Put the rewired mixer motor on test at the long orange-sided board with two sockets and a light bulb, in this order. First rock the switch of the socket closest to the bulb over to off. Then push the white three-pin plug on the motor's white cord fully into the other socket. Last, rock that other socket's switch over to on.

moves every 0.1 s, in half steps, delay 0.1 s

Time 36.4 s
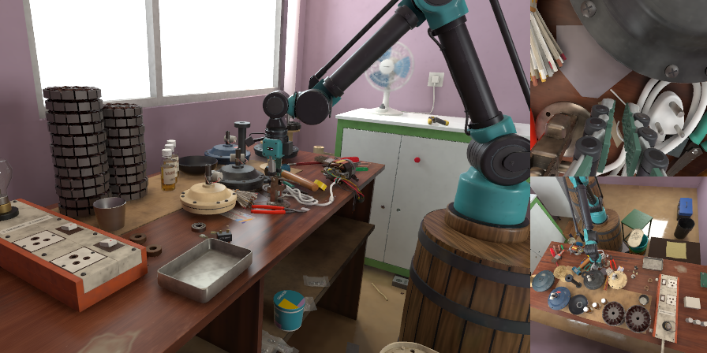C517 R511593513500600500540500592011

hold
hold
R507498498
R511500495
R514500495
R514502495500498500500
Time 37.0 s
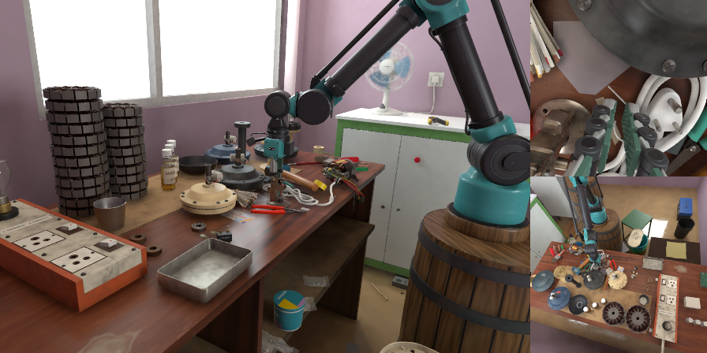C517 R512593513500600500540500592010

R514502495
R514502495
R511504495
hold
hold
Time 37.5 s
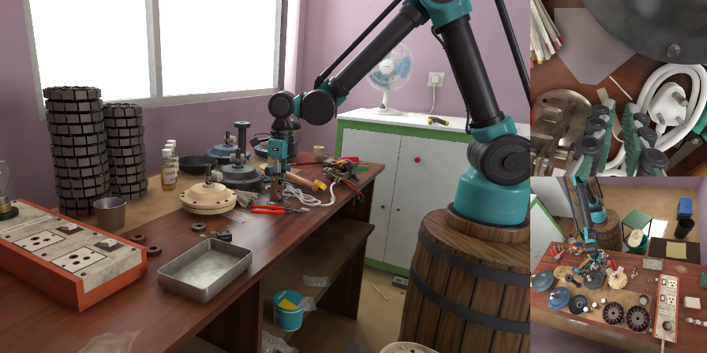C517 R514593512500600501539499592010

hold
R502494497
R502488497
R506486495
R513488492
R519492491
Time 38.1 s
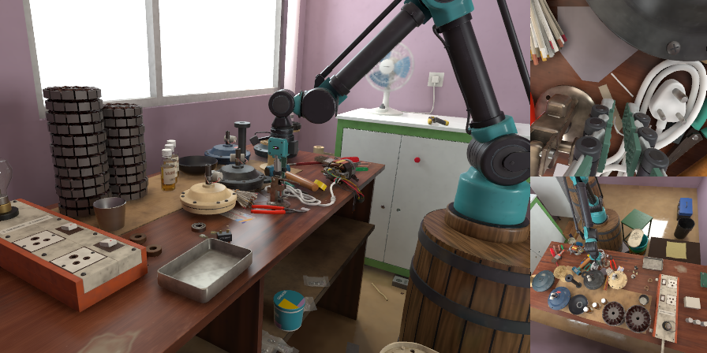C517 R514591512500600500539499592011

R519496494
R514502495
R507506498
R501508498
R501508498
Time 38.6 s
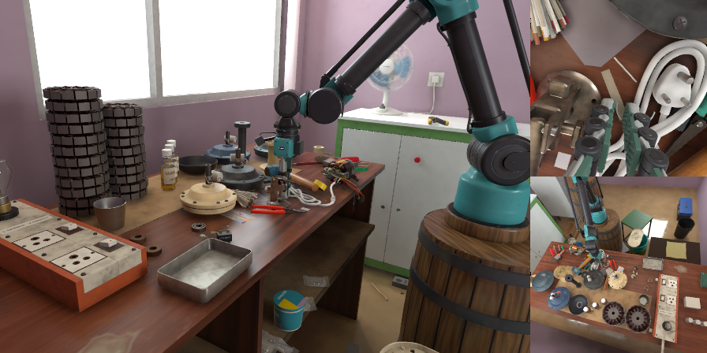C517 R518592510500600500539500592011

R501506498
hold
hold
R503506500499500502489
hold
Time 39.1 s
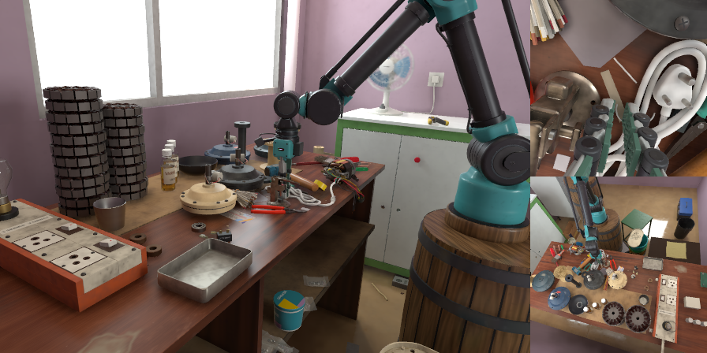C517 R518592510500600501539499592011

hold
hold
hold
hold
hold
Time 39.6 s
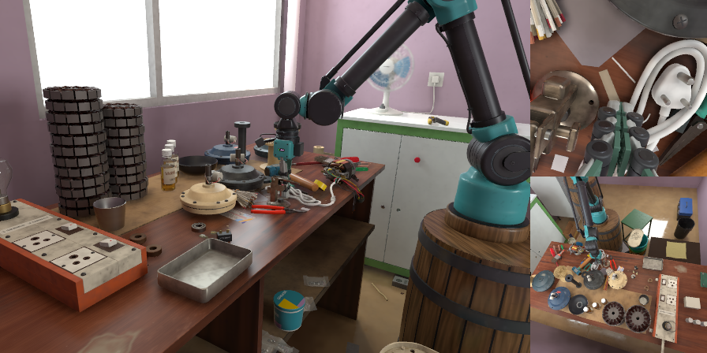C517 R518592511500600501539499592000

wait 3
R501496496
R501488496
R500480497
R500474500
R503472500
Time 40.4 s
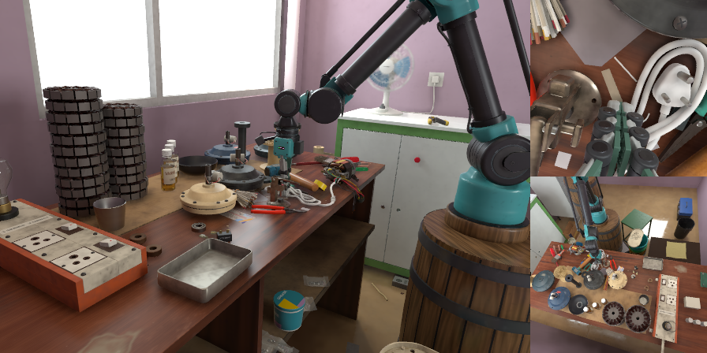C517 R518590510500600500539500592000

R503472500
R501480498
hold
hold
hold
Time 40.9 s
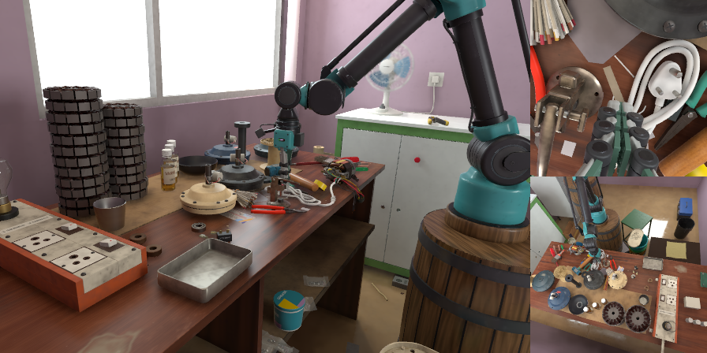C517 R518586510500600500539500592000

R503498500500508500500
R503498500500518500500
R501498498500524500500
R501498498500530500500
R501496498500534500500
R504496498500536500510
